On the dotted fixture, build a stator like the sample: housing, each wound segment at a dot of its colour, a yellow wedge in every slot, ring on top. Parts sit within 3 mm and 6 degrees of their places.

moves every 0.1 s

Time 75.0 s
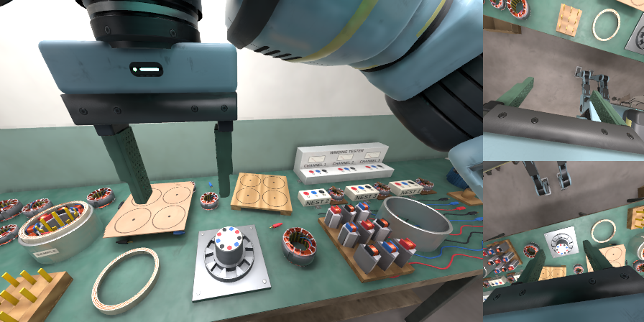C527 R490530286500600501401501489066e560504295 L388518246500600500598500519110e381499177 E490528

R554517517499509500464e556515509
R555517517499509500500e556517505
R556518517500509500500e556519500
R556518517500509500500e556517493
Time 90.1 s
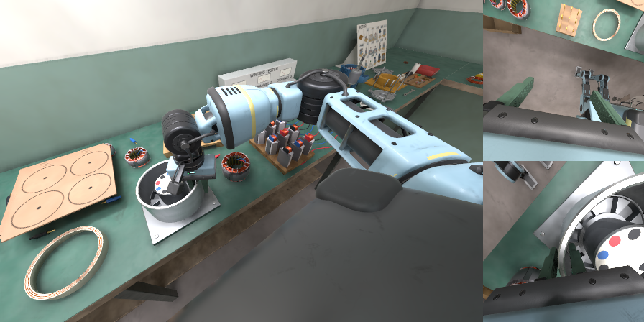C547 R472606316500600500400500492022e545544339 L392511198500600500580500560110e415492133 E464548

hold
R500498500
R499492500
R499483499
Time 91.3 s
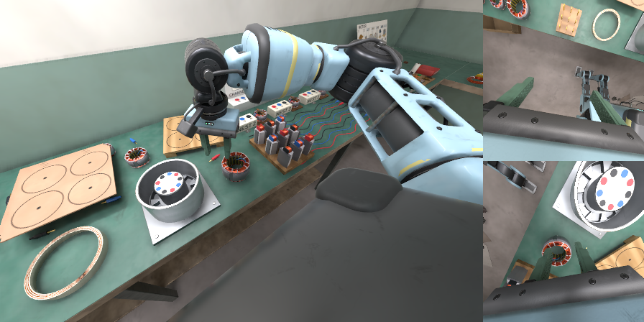C547 R489580330499600500402499522044e565532339 L392511198500600500580500560110e415492133 E464548

R548502540500524499500e549504494
R547501539500524499500
R547501539500524499500
R547502539501524499500
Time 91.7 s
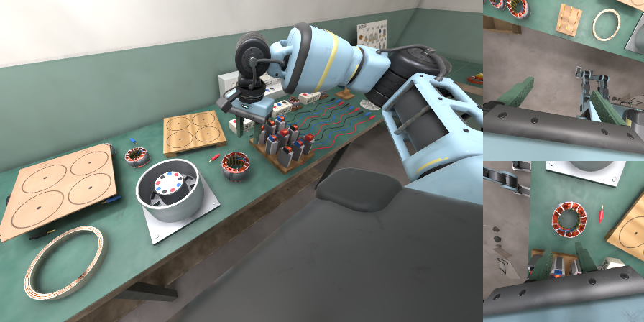C547 R510581347499600500417500556044e585535336 L392511198500600500580500560110e415492133 E464548

R545502536501522500500
R539502532500520500500
R530503525500515499500
R522505518500511499500e512501495
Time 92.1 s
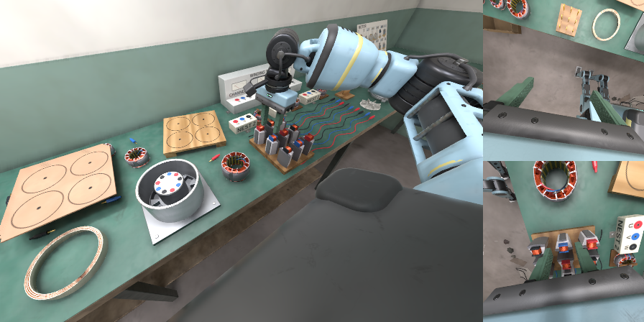C547 R527582361500600500437500578044e597537332 L392511198500600500580500560110e415492133 E464548

R512510511500506500500e509500496
R506513505501503500500
R502510502
R500505500
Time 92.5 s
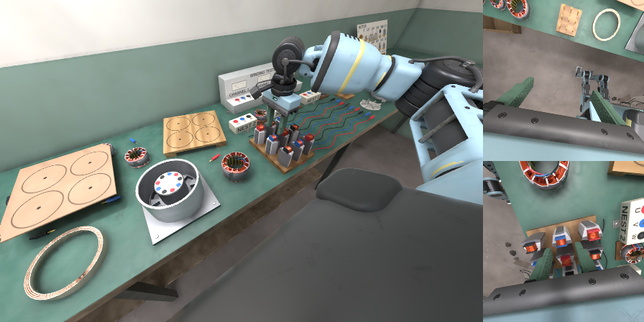C547 R530586364500600501443499582044e599538331 L392511198500600500580500560110e415492133 E464548

R499502500
hold
hold
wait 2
R500505498
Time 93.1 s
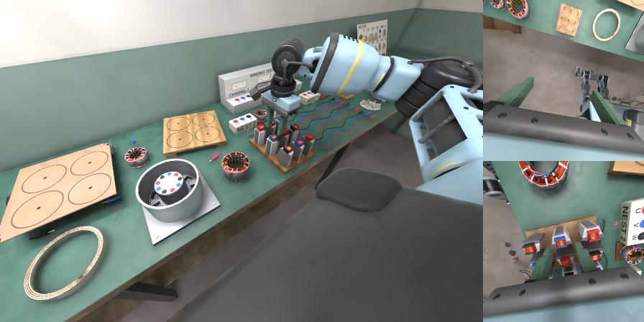C547 R530587364500600501442499582044e599538331 L392511198500600500580500560110e415492133 E464548

R500510496499501500500
R501513496
R500514497
R500513499
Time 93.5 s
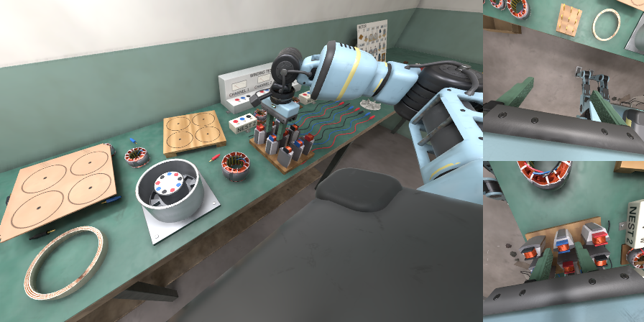C547 R530592363500600500443500582044e600540331 L392511198500600500580500560110e415492133 E464548

R501510500500500500460
R500506500500500500460
R500502500500500500461
hold
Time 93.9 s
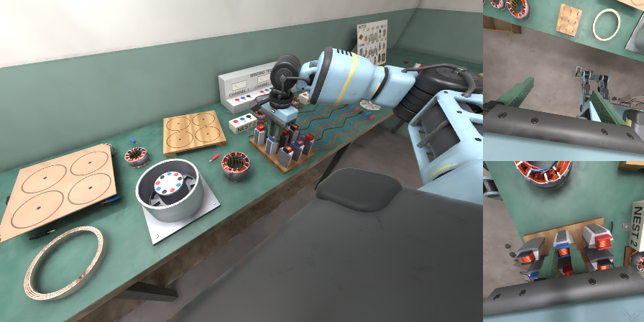C547 R530595363500600500443500582024e600540331 L392511198500600500580500560110e415492133 E464548

hold
R500500500
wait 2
R500499500
R500492500
R500482500
R499469500
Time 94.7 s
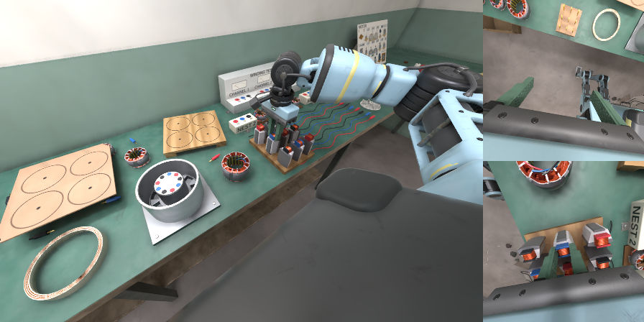C547 R531592362500600500443501582024e600540330 L392511198500600499580501560110e415492133 E464548

R499458500
R499448499
R495445497501502500500e492482502
R480458484500508500500e485482505
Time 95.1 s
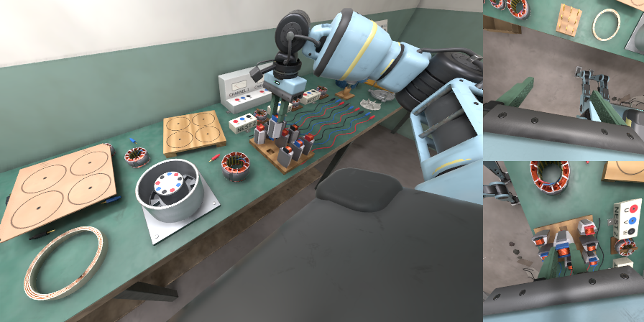C547 R530571362500600500444500583024e598534331 L392511198500600499580501560110e415492133 E464548

R463476470500514500500e477484508
R454490463500517500500
R453496461500518500500
R453499461500518500500
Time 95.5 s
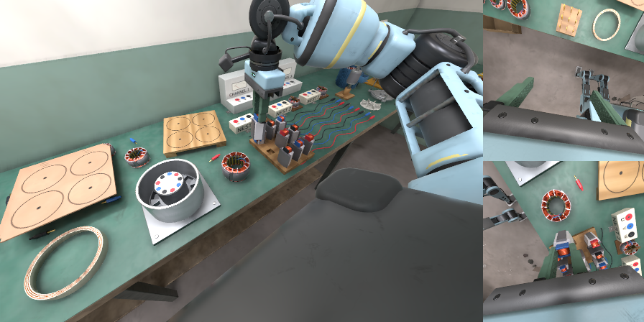C547 R512565347501600500465500594024e585528335 L392511198500600499580501560110e415492133 E464548

R453499461500519501500e461488507
R453498461500519501500e458487505
R453497462500519500500e454488503
R452498461500519500500e452487500
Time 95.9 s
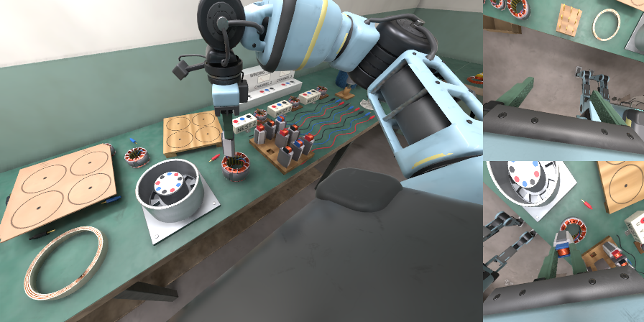C547 R491565330500600501493499600024e566524338 L392511198500600499580501560110e415492133 E464548

R454499462500518500500e451490497
R457498465500517500500e454490494
R462499469499515500500e459491492
R471500476500512501500e469493492
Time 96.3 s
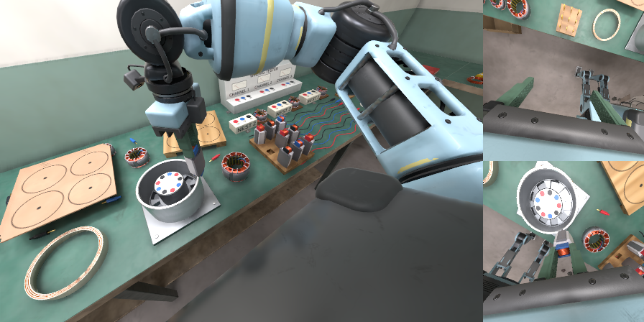C547 R474566317501600500516500599024e546519335 L392511198500600499580501560110e415492133 E464548

R481502484500508500500
R489505491500505500500
R495509496
R499508498
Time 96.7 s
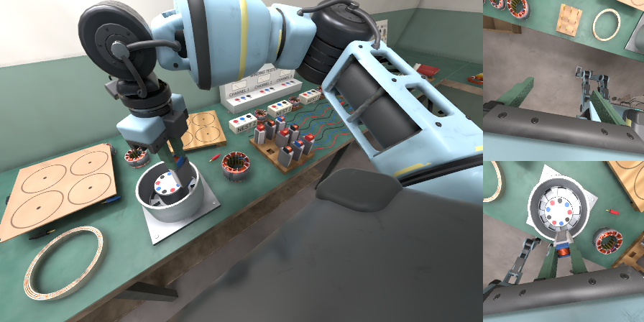C547 R466569310500600500527500596024e539519334 L392511198500600500580500560110e415492133 E464548

R500503500
hold
hold
hold
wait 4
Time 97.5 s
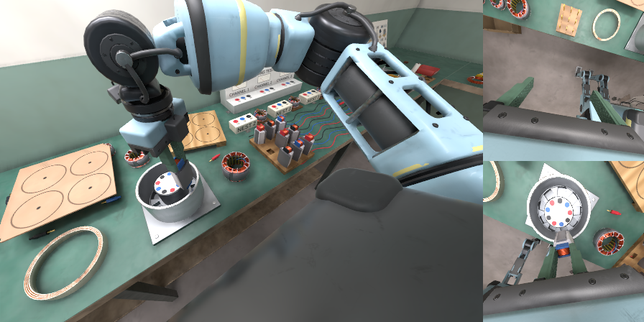C547 R466570310500600500527500596024e539520334 L392511198500600500580500560110e415492133 E464548

R500504500
R501510500501501501500
R501512500
R501510500
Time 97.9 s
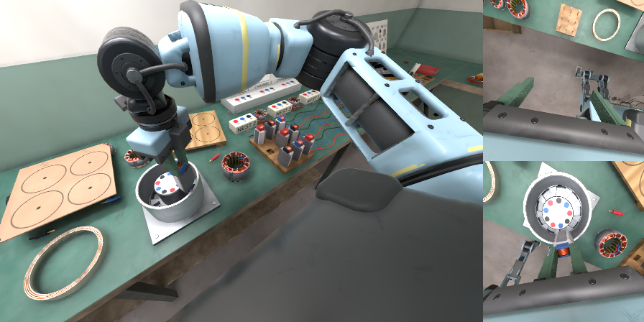C547 R467574310499600501528499596024e539522334 L392511198500600500580500560110e415492133 E464548

R500509499
R500509500
R500511500
R500513500
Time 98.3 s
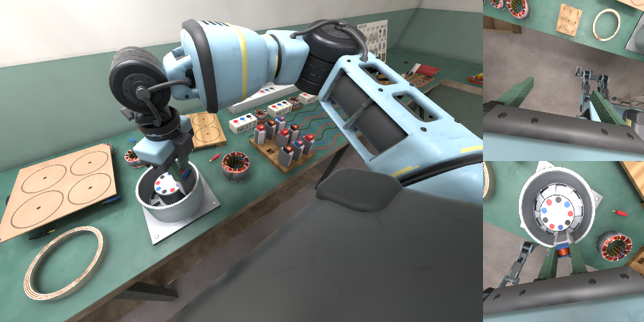C547 R467580310499600501527499596024e539525335 L392511198500600500580500560110e415492133 E464548

R500515500
R501517499
R501512499
R500505500
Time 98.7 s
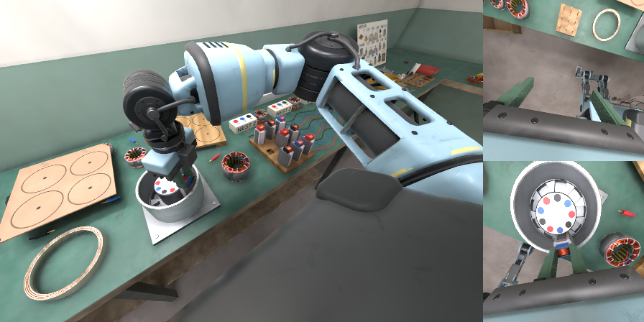C547 R467586310499600501527499596024e539528336 L392511198500600500580500560110e415492133 E464548

hold
R500499500
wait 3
R500504499
R500509499
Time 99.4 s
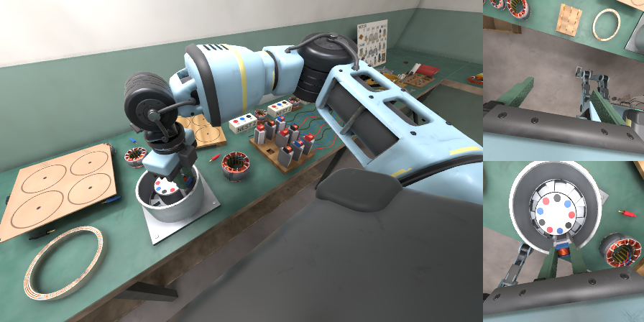C547 R467587310499600501528499596024e539529336 L392511198500600500580500560110e415492133 E464548

R500510500e499502500
R499508501
R499505500
R500504499
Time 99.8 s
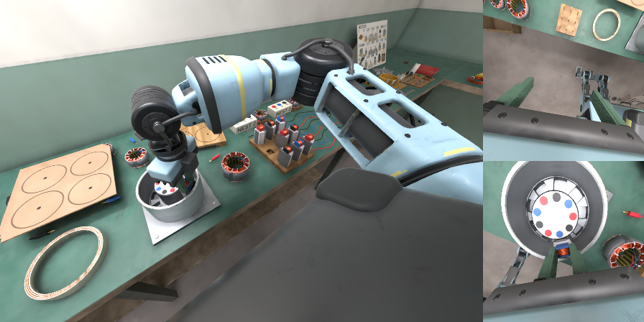C547 R466592310500600501527499596024e538531336 L392511198500600500580501560110e415492133 E464548

hold
R500501500
hold
hold
R500498500
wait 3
R500500500500500500510
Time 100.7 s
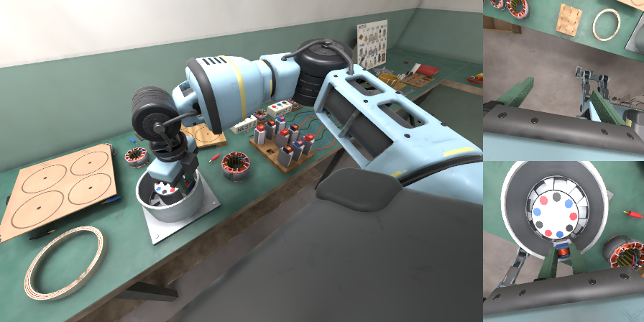C547 R466592310500600501527499596024e538531336 L392511198500600500580500560110e415492133 E464548

R500500500500500500505
hold
hold
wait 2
R500498500
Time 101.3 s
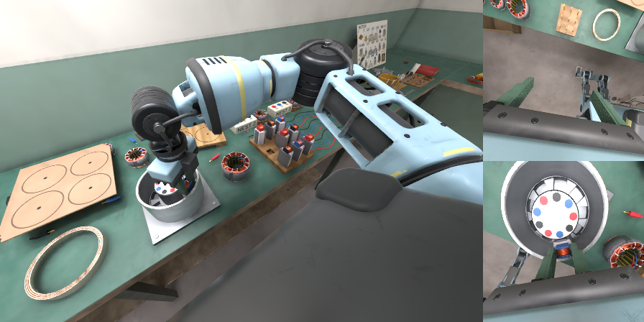C547 R466592310499600501527499596029e538531336 L392511198500600500580500560110e415492133 E464548

R500492500
R502484501500499500515
R508476506500497500500
R517475514500495500500
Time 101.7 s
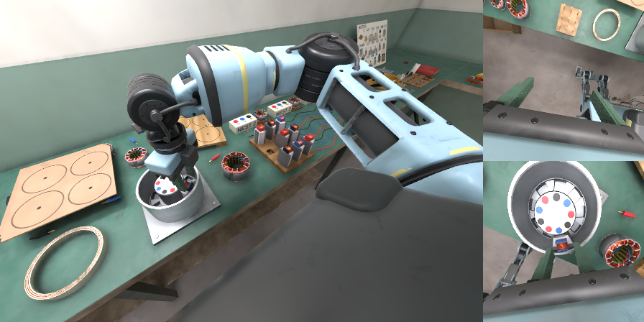C547 R468586311499600501525499597044e541528336 L392511198500600500580500560110e415492133 E464548

R531484525500491500500
R542493533500488500500
R546498536500487500500e554504505
R546500536500487500500e553504501
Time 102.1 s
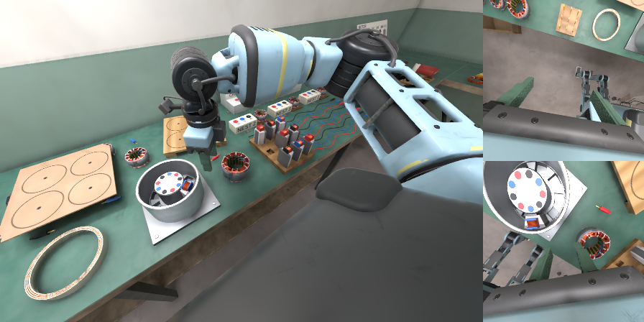C547 R484582324499600501509499600044e560529339 L392511198500600500580500560110e415492133 E464548

R546500536500487499500e548507498
R546500536500486499500e547507495
R546500536500486500500e544506492
R546500536500486499500e543506490
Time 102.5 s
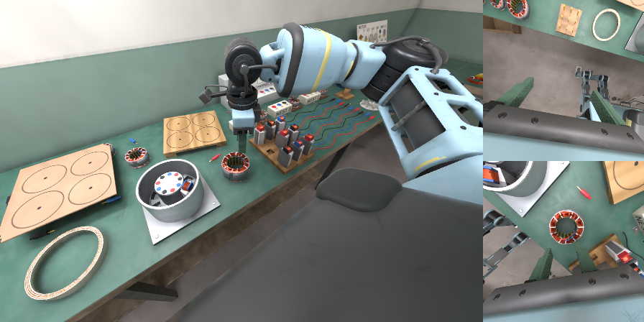C547 R504581340499600500489500599044e582531337 L392511198500600500580500560110e415492133 E464548

R546500536501486499500
R546500537501487500500
R546501536500487500500
R546500536500486499500
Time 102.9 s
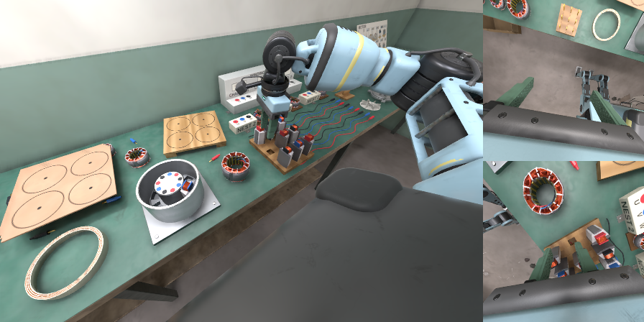C547 R525582356499600500469500595044e597535332 L392511198500600500580500560110e415492133 E464548

R546500536500486499500
R544500535500487500500
R541501532501488500500
R535502527501489499500e510500493
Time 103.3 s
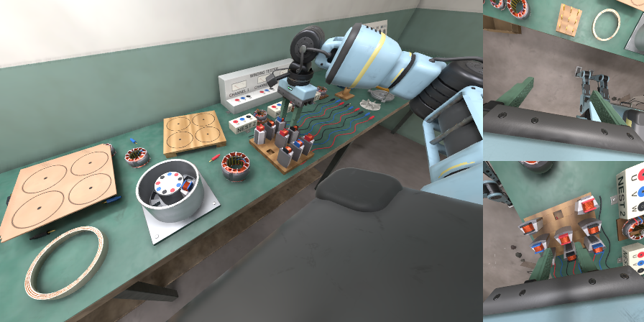C547 R544582371499600500451500587044e606538327 L392511198500600500580500560110e415492133 E464548

R526503521500492499500
R517506514500495500500
R509512507501497500500
R503512503
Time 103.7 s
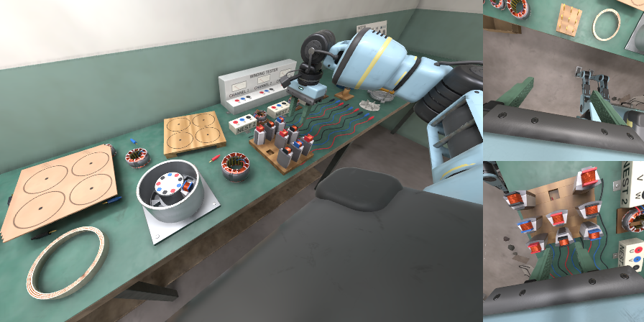C547 R552586378500600500443500582044e608539326 L392512198500600500580500560110e415493133 E464548

R501508501
R500504500
hold
hold
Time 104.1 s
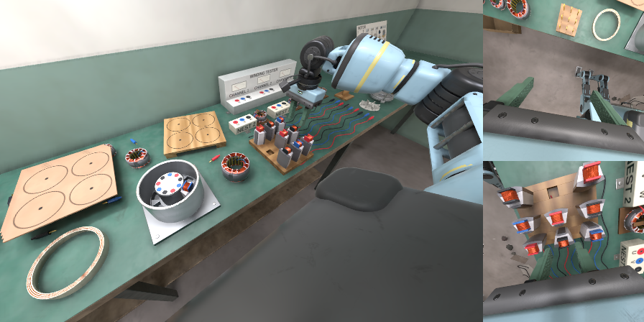C547 R552588378500600501443499582044e608540326 L392512198500600500580500560110e415493133 E464548

hold
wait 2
R499505500
R499511500
R500514499
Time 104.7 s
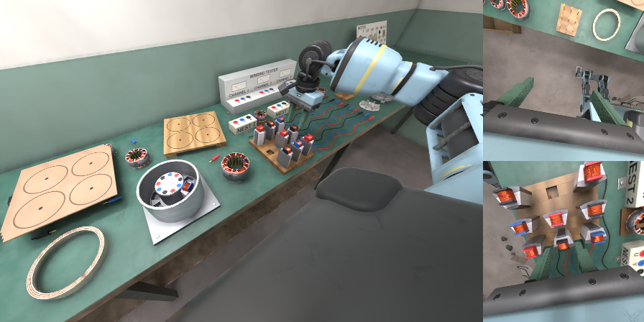C547 R552591378500600501443499582044e608540326 L392512198500600500580500560110e415493133 E464548

R500513500
R500512500
R500510500500500500460
R500506500500500500460
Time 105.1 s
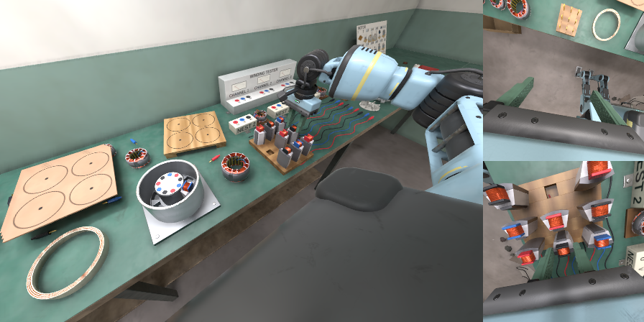C547 R552596378500600500443499582030e608541326 L392512198500600500580500560110e415493133 E464548

R501502500500500500463
hold
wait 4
R500499500
R500492500
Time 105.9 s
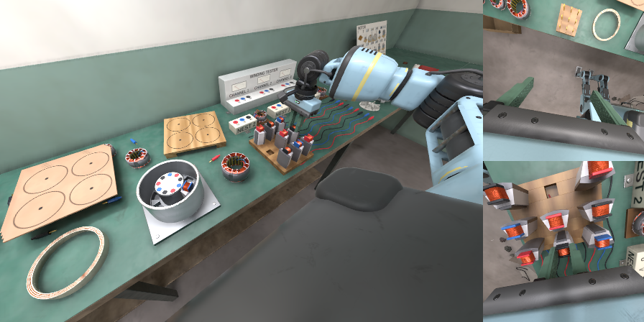C547 R552596378499600501443499582024e609542325 L392512198500600500580500560110e415493133 E464548

R500483500
R499471500500500500500
R499461500
R499450500
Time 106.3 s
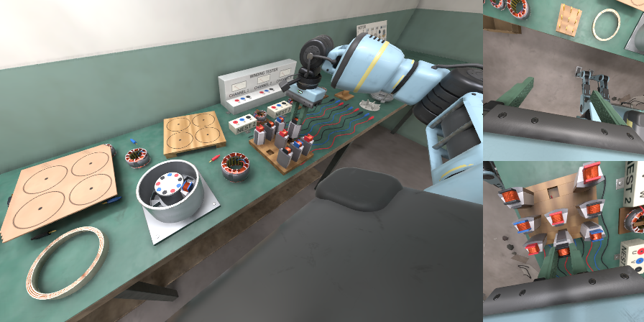C547 R552588378500600500443500582024e608539326 L392512198500600499580501560110e415493133 E464548

R496446498e493484503 Le500501500
R481457487500501500500e489484505
R464473476500502500500e486489507
R454487470500503500500e481492510
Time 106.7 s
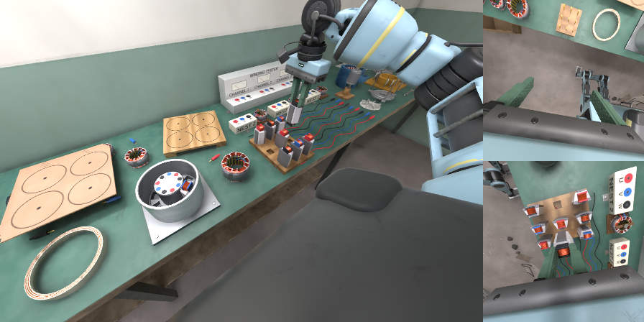C547 R545567373500600500444500583024e603533328 L392511198500600499580501560110e415492133 E464548

R451494468500503500500e480493510
R451498467500503500500e476493511
R451499468500503500500e473492511
R451499468500503500500e470492511
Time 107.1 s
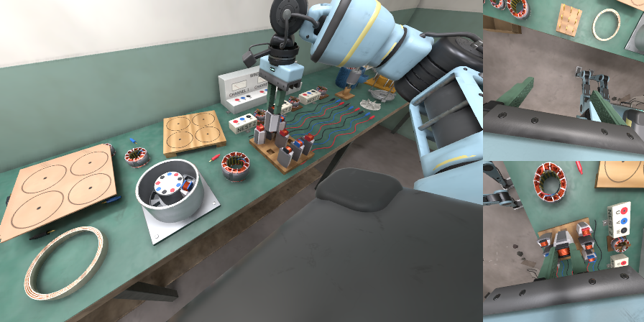C547 R523566359501600500448500586024e593529333 L392511198500600499580501560110e415492133 E464548

R451498467500503501500e467490510
R450498467499503501500e463489509
R451498467499503500500
R451498468500503500500
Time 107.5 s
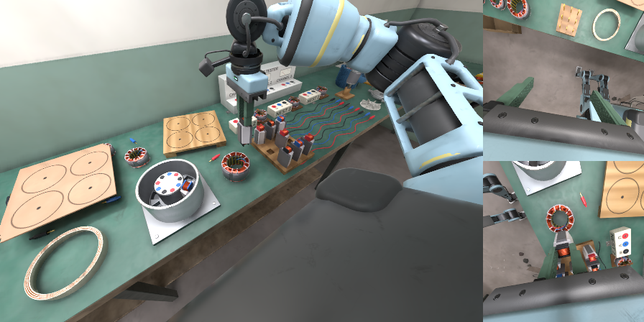C547 R502566344500600500453500588024e576525337 L392511198500600499580501560110e415492133 E464548

R451498468500502500500
R452498468500502500500e453492501
R453499468500503500500e455489497
R456499470500503501500
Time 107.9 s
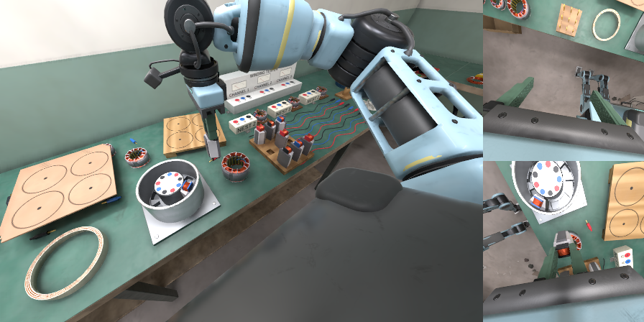C547 R480566330500600500456500590024e556522337 L392511198500600499580501560110e415492133 E464548

R462499475500502500500
R472499481500502500500
R482502487
R490506493
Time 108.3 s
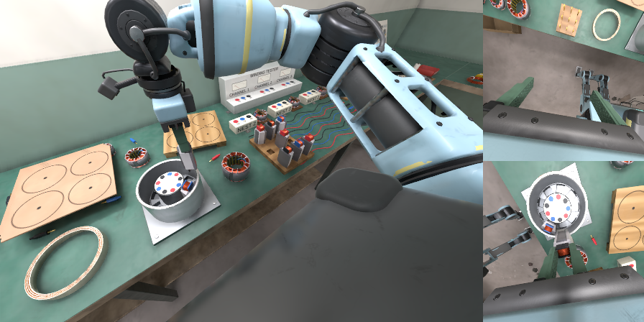C547 R467567321500600500459500591024e542521335 L392511198500600499580500560110e415492133 E464548

R495509497
R499507499
R500503500
hold
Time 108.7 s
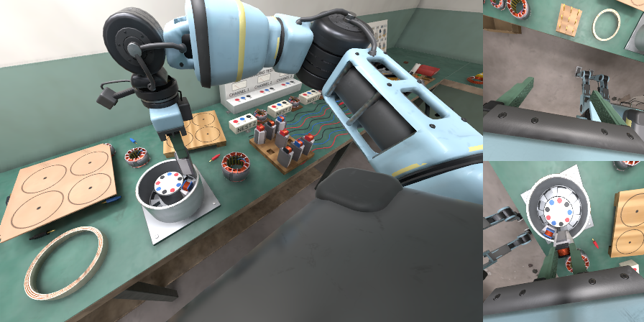C547 R466570320500600500459500591024e541522335 L392511198500600499580500560110e415492133 E464548

hold
hold
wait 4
R500504499501500501500
R499509499
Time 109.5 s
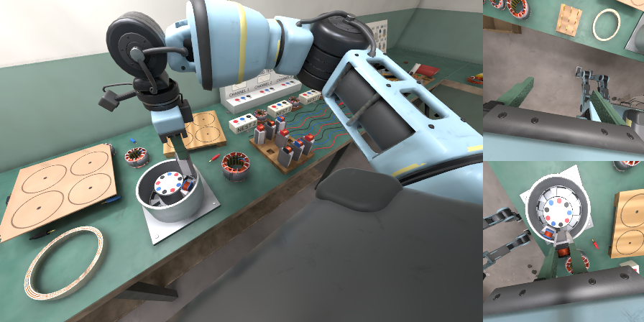C547 R466572320499600501459499591024e541523335 L392511198500600500580500560110e415492133 E464548

R499511500
R499509500501500501500
R500508499
R501508499
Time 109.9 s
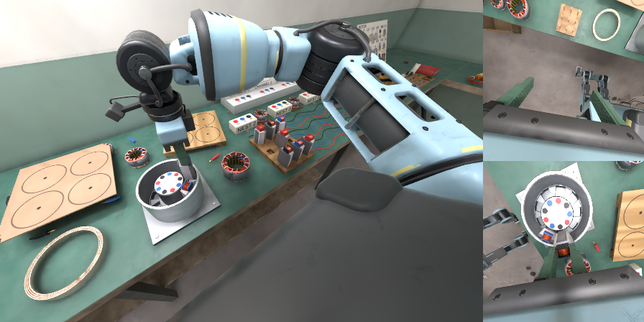C547 R465577320499600502459498591024e541525336 L392511198500600500580500560110e415492133 E464548

R500510500
R500512500
R500516499
R500519499e498508501
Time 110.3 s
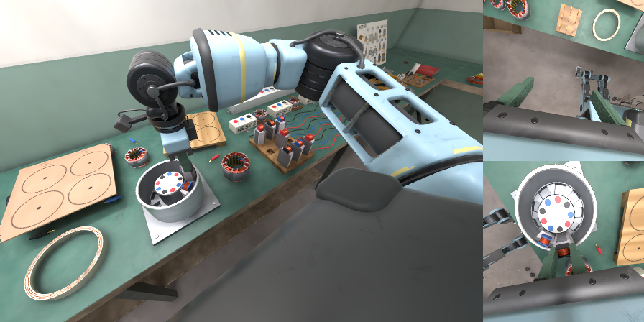C547 R465584320499600502459498591024e541528336 L392511198500600500580500560110e415492133 E464548

R500519499e499507502
R500515500e500507501
R501511500e501505501
R501509499e498504500
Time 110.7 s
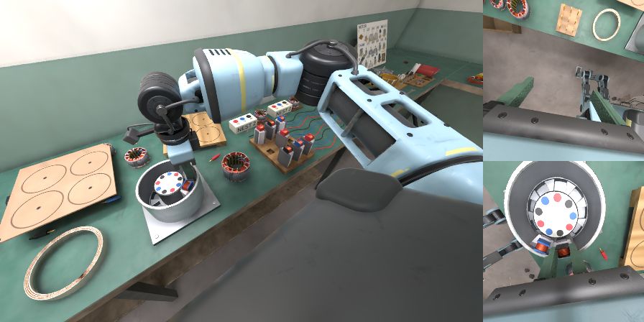C547 R466591320499600502459498591024e541532337 L392511198500600500580500560110e415492133 E464548

R500505500e499502500
R500504500e499502500
Re499502500
hold
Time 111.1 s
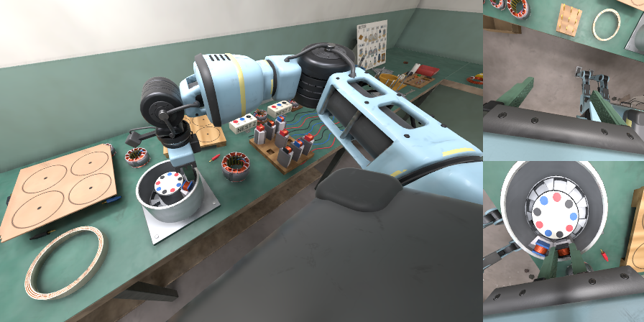C547 R465592320499600502459498591024e541533337 L392511198500600500580500560110e415492133 E464548

hold
R500498500
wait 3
R500500500500500500510
R500500500500500500505
hold
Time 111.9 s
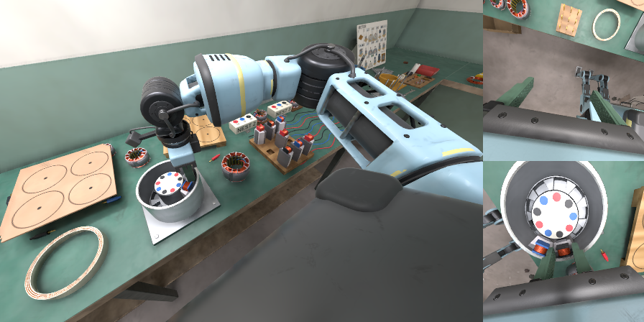C547 R465592320499600501459498591029e541533337 L392511198500600500580500560110e415492133 E464548

hold
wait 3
R500494500
R501486500500500500515
R506478506
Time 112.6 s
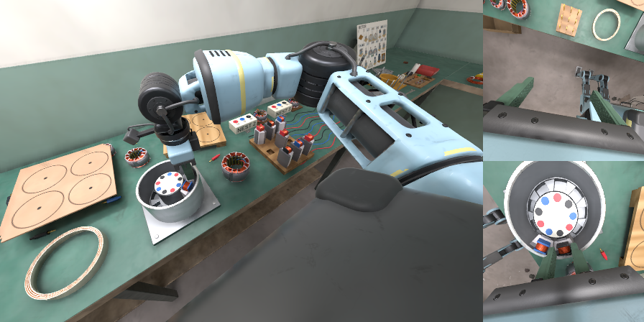C547 R466590320499600501459498591035e541532337 L392511198500600500580500560110e415492133 E464548

R513473514500499500500
R525479527500498500500
R537491539500497499500
R543499544499496499500
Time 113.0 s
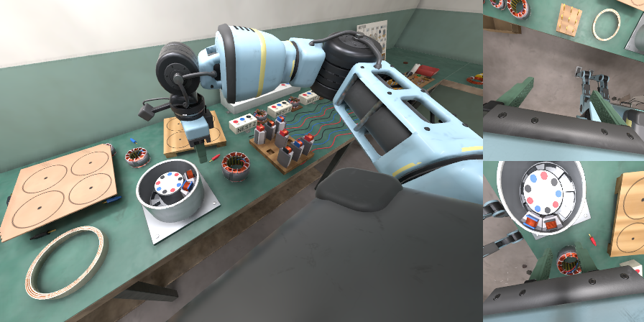C547 R476581332499600502456498590044e553529339 L392511198500600500580500560110e415492133 E464548

R543500545500496500500e542504502
R542500545500496500500e541501499
R543500545500496499500
R543501544500496499500
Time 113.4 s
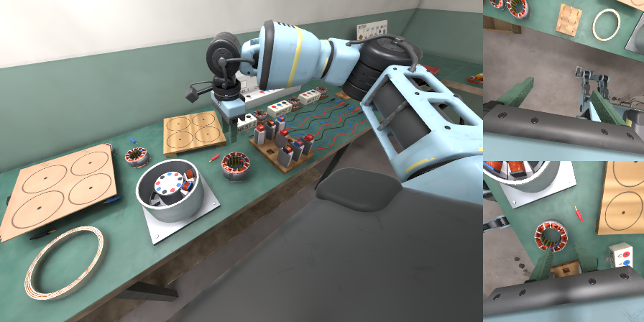C547 R495581351499600500450499587044e571531339 L392511198500600500580500560110e415492133 E464548

R543500545500496499500
R541500543500496500500
R538501540500496500500
R531503532500497499500e512500496
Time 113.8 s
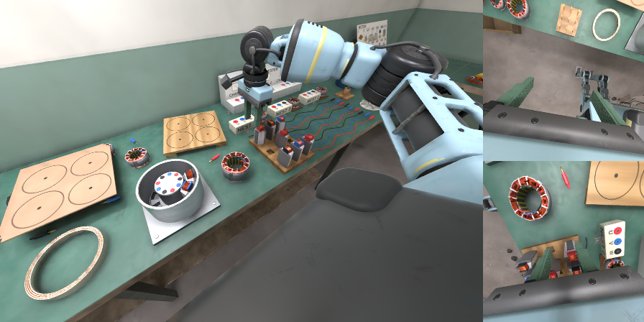C547 R513582370499600500445500584044e582534337 L392511198500600500580500560110e415492133 E464548

R523504523501498499500
R513508515501498500500
R507513508
R502511503
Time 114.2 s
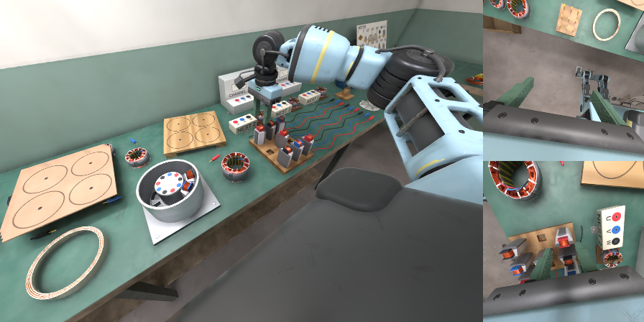C547 R520586377500600500443500582044e585535337 L392512198500600500580500560110e415492133 E464548

R500507500
hold
R500501500
hold
R500500500
